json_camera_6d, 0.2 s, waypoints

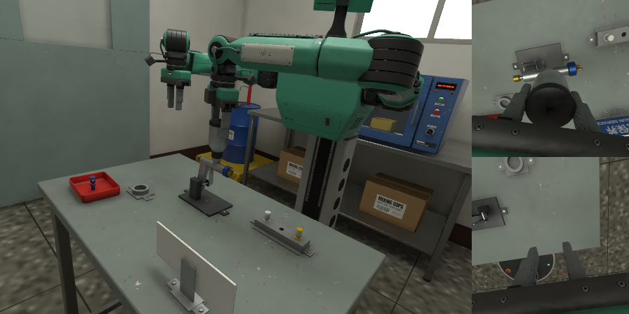R -214 -181 967, -11 94 33, -73 -30 61, 36. L -47 -73 769, -10 93 34, 43 35 -83, 57. Base. Camera 436, 10 -94 -34
{"right": {"position": [-0.214, -0.181, 0.967], "rotation": [-0.674, 0.176, -0.717, -0.731, -0.298, 0.614], "gripper": 0.036}, "left": {"position": [-0.047, -0.073, 0.769], "rotation": [0.895, -0.062, 0.443, 0.435, 0.350, -0.830], "gripper": 0.057}, "base": [0.000, 0.000, 0.000]}

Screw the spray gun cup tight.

{"right": {"position": [-0.214, -0.181, 0.967], "rotation": [-0.674, 0.177, -0.717, -0.731, -0.298, 0.614], "gripper": 0.036}, "left": {"position": [-0.046, -0.072, 0.769], "rotation": [0.988, 0.054, 0.145, 0.117, 0.350, -0.929], "gripper": 0.049}, "base": [0.000, 0.000, 0.000]}
